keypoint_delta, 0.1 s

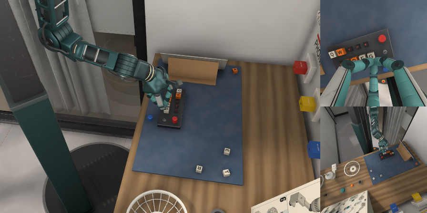R 4 860 769, 24 97 -5, -81 17 -56, 0, tips 0 -8 151, 6 4 150, -6 4 151. Base. Camera 932, -1 75 66, 100 1 0

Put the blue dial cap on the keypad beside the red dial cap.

R465501492528492514487502476t500485502i514508502m486508502 B500500500
